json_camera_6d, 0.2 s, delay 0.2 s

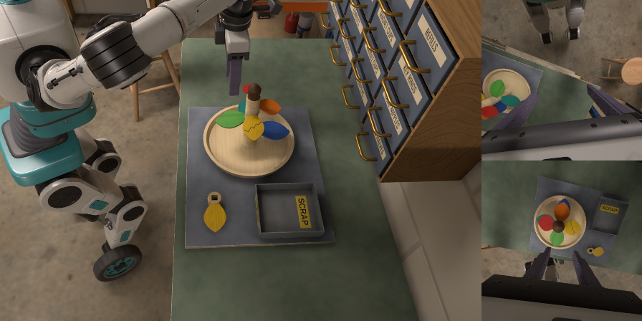R -21 -197 946, -6 57 82, 13 82 -56, 56. L -185 -434 1094, -5 57 82, -54 -71 46, 128. Camera 1762, 5 -57 -82
{"right": {"position": [-0.021, -0.197, 0.946], "rotation": [0.990, -0.071, 0.122, 0.128, 0.818, -0.561], "gripper": 0.056}, "left": {"position": [-0.185, -0.434, 1.094], "rotation": [-0.839, 0.421, -0.344, -0.541, -0.706, 0.457], "gripper": 0.128}}

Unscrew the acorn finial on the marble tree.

{"right": {"position": [0.007, -0.201, 0.960], "rotation": [0.758, 0.559, -0.337, -0.650, 0.604, -0.462], "gripper": 0.056}, "left": {"position": [-0.185, -0.434, 1.094], "rotation": [-0.839, 0.420, -0.345, -0.541, -0.706, 0.457], "gripper": 0.128}}
